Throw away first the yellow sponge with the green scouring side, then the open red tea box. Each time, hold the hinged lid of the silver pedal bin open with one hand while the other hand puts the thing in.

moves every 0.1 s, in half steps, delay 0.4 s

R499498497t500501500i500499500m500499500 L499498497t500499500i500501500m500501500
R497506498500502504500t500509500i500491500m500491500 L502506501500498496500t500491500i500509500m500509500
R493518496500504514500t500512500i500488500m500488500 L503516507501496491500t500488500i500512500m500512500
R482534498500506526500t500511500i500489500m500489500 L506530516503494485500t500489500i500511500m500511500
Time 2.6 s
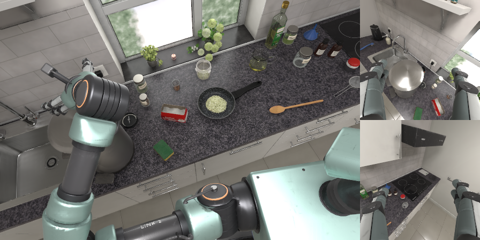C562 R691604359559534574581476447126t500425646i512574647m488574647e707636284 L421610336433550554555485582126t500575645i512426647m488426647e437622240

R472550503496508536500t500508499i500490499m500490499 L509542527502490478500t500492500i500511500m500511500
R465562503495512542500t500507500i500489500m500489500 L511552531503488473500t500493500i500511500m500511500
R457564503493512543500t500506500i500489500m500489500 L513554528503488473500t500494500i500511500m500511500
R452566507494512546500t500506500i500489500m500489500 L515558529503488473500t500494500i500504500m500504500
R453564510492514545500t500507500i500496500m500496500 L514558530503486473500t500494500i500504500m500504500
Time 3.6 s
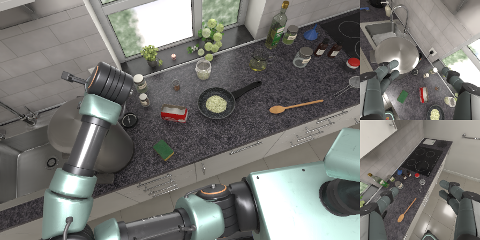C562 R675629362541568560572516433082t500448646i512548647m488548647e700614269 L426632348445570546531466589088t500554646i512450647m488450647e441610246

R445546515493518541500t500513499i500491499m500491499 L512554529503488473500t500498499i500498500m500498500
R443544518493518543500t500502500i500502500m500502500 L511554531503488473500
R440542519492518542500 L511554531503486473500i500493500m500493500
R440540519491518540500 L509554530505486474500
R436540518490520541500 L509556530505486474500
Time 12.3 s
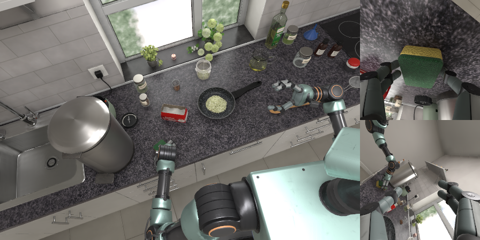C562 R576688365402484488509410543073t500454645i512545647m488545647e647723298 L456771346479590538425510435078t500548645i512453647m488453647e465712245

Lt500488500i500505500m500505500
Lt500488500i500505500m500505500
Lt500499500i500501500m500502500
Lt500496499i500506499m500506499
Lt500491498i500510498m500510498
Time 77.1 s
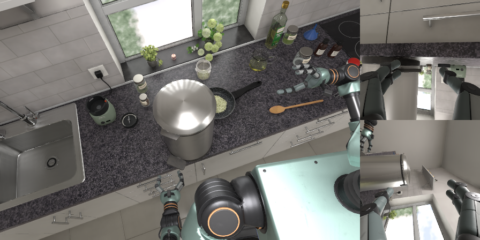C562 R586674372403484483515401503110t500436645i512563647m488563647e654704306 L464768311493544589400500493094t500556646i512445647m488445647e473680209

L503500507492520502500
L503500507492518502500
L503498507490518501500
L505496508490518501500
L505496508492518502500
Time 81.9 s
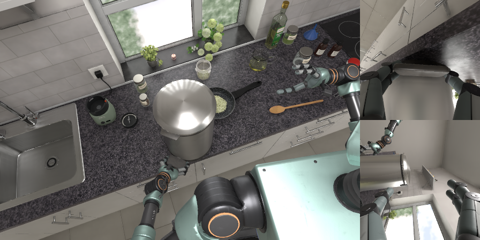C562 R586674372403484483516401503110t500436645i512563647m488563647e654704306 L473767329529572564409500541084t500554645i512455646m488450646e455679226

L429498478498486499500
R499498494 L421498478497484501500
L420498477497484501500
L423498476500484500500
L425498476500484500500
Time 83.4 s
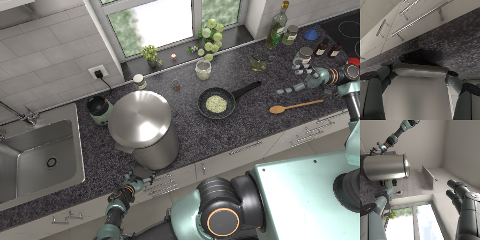C562 R586674372403484483516401503110t500436645i512563647m488563647e654704306 L428767316517573566403500526085t500553645i512455646m488449646e440660235

L425498480497480501500
L424498484498478499500
L427498491498478499500
L430498498498482499500
L430498502497482501500
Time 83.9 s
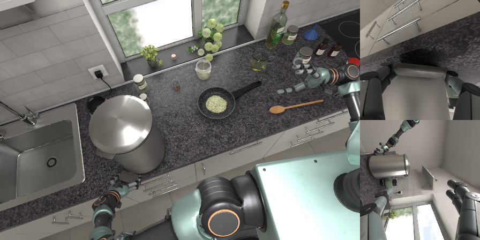C562 R586674372403484483516401503110t500436645i512563647m488563647e654704306 L410767311512574566402499518085t500553645i512454646m488448646e440663236

L431498508497478501500t500463494m500541495
L435498513498478499500
L445498512499480497500
L463498509
L478498505498490499500
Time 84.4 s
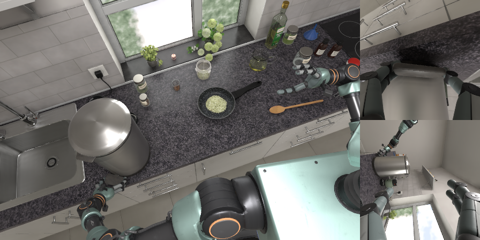C562 R586674372403484483516401503110t500436645i512563647m488563647e654704306 L393767310506574567400499509085t500552645i512454646m488447645e442672243

L489498502498490499500
L493498500
hold
L494498501
hold
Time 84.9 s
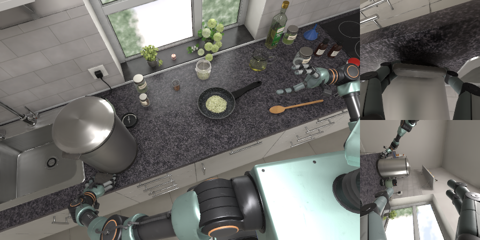C562 R586674372403484483515401503110t500436645i512563647m488563647e654704306 L382767312500574567400499501085t500552645i512454646m488447645e443677251

L501498498500500500500
hold
hold
hold
L501498498500500500500
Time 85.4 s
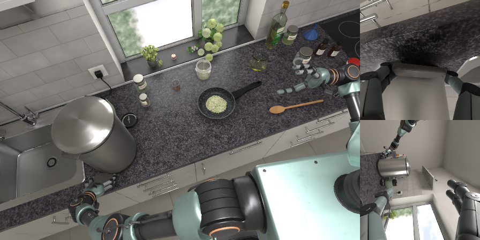C562 R586674372403484483516401503110t500436645i512563647m488563647e654704306 L382767312500574567400499501085t500552645i512455646m488447645e443677252

hold
hold
hold
L501498498500500500500
hold
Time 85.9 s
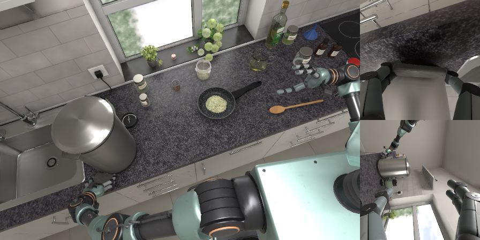C562 R586674372403484483515401503110t500436645i512563647m488563647e654704306 L382767312501574567400499503085t500553645i512455646m488448646e443678253

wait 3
Lt500479499i500517499m500523499
Lt500498500i500502500m500502500
Lt500501500i500499500m500499500
Lt500502500i500498500m500497500
Lt500503500i500498500m500497500
Lt500506500i500491500m500494500
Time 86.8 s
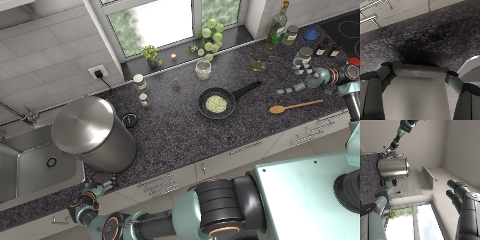C562 R586674372403484483515401503110t500436645i512563647m488563647e654704306 L382767312501574568400499503086t500554645i512454646m488447646e444678253

Lt500508500i500485500m500490501
Lt500506500i500486500m500494501
Lt500502500i500494500m500499500
Lm500503500
hold
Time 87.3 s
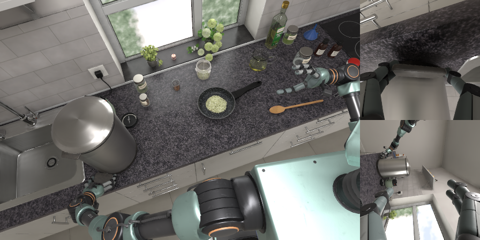C562 R586674372403484483515401503110t500436645i512563647m488563647e654704306 L382767312501574567400499503101t500560645i512445646m488439646e443678253

hold
Lt500500501
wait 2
L500496486t500507500i500493500m500493500
L495494471t500509500i500491501m500491501
L496488447
L498478430i500497500
L499464423
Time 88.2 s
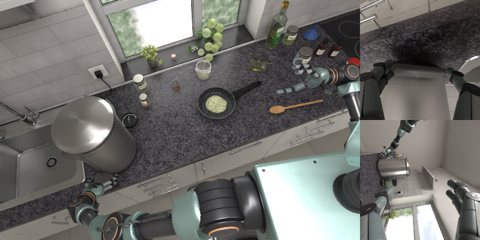C562 R586674372403484483515401503110t500436645i512563647m488563647e654704306 L382767312501574567400499503107t500563646i512438646m488439646e443677252

L500454433
L503458452
L502470471
L503484485
hold
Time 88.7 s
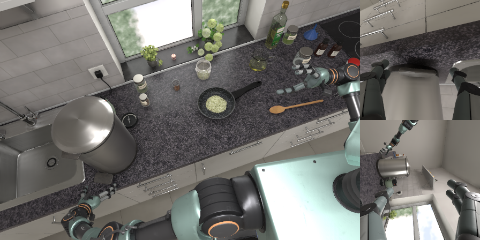C562 R586674372403484483515401503110t500436645i512563647m488563647e654704306 L381761297501574567400499503125t500571646i512430647m488429647e440667241

hold
hold
hold
hold
hold
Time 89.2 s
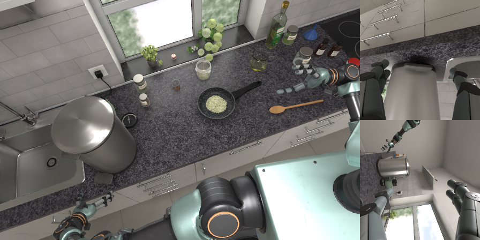C562 R586674372403484483515401503110t500436645i512563647m488563647e654704306 L381757291501574567400499503125t500572646i512429646m488430647e438661238

L504496498
hold
L502496497
hold
hold
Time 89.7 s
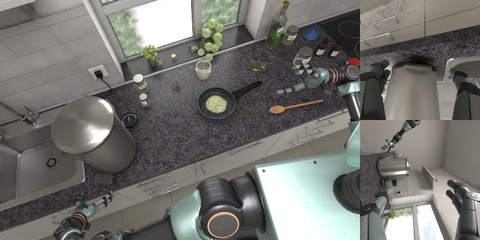C562 R586674372403484483515401503110t500436645i512563647m488563647e654704306 L381757291501574567400499503125t500572646i512429646m488430647e438661238

hold
hold
hold
hold
hold
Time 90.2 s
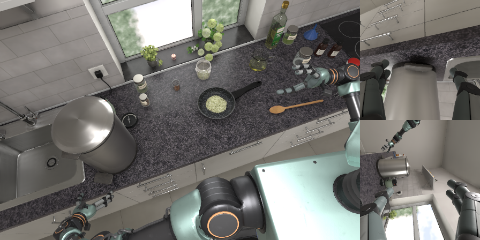C562 R586674372403484483515401503110t500436645i512563647m488563647e654704306 L381757291501574567400499503125t500572646i512429646m488430647e438660238

hold
hold
hold
hold
hold
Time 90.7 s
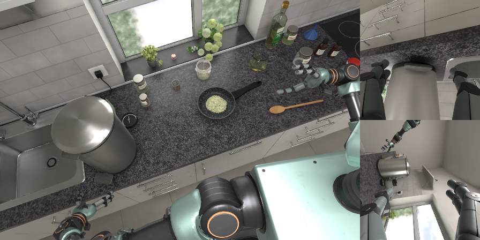C562 R586674372403484483515401503110t500436645i512563647m488563647e654704306 L381757291501574567400499503125t500572646i512429646m488430647e438660238

done
